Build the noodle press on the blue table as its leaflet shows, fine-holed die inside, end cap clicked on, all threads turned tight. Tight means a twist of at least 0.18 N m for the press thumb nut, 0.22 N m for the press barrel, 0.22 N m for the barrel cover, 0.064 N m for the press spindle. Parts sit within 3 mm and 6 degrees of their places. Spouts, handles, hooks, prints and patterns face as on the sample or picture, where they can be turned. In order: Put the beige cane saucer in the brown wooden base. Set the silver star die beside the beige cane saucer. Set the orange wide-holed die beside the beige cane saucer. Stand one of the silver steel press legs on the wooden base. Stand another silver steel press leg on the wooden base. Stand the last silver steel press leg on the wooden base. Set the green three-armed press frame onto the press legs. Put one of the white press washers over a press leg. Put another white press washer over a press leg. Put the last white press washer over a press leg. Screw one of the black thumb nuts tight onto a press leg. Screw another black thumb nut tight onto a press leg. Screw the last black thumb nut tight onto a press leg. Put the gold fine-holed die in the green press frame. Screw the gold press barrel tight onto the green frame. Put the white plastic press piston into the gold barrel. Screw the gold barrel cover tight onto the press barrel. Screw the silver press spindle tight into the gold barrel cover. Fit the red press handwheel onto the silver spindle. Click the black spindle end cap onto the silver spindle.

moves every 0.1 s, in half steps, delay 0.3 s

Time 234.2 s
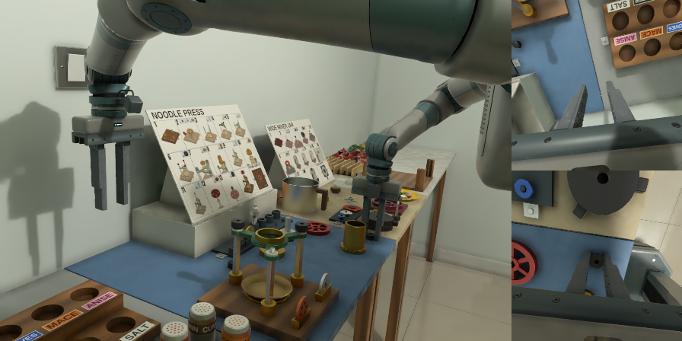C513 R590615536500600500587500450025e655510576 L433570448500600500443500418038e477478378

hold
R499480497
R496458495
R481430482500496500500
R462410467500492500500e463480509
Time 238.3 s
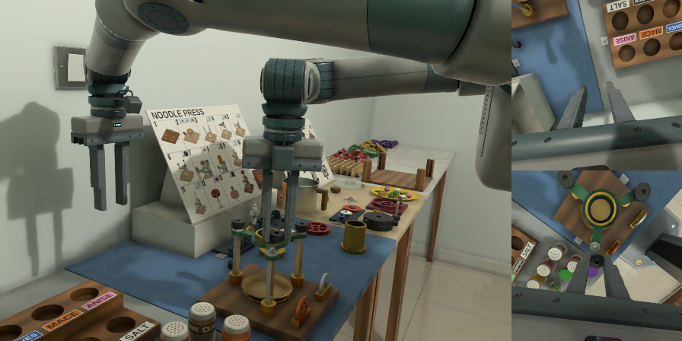C513 R512573421500600500600500500025e536505502 L433570447501600500443500418038e477478378

R507498505
hold
hold
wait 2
R498504511
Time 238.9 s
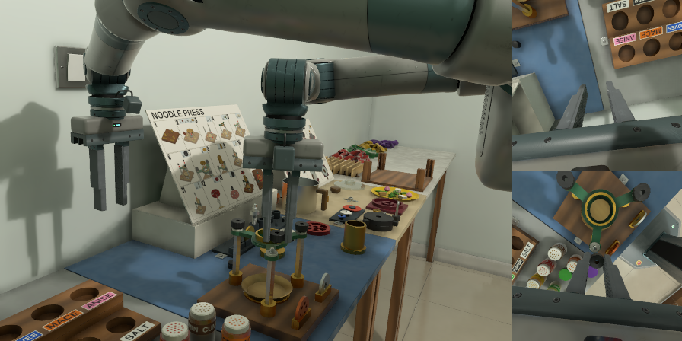C513 R513573421500600500600500500025e536505502 L432570447501600500443500418038e477478378

R494510520
R493516524
R494516520
R498516513
R500516507
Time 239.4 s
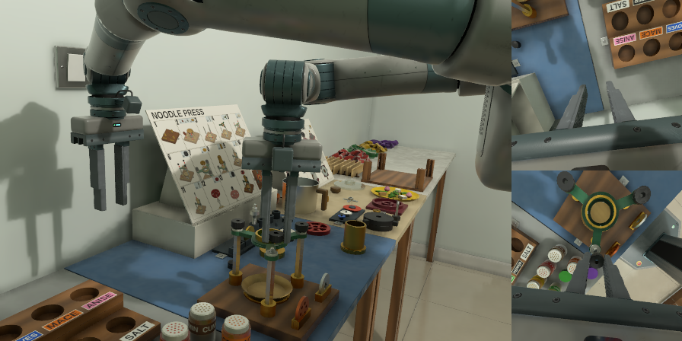C513 R512573422500600500600500500025e536505503 L433570447501600500443500418038e477478378

R503516502
R502514501
R502512501
R502510501
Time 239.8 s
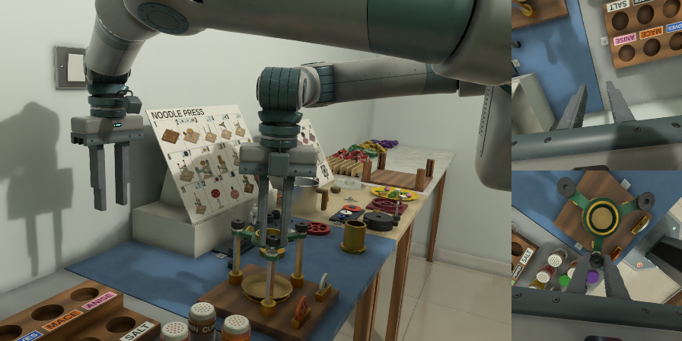C513 R511576425500600500600500500025e537507505 L433570447501600500443500418038e477478378

hold
hold
hold
hold
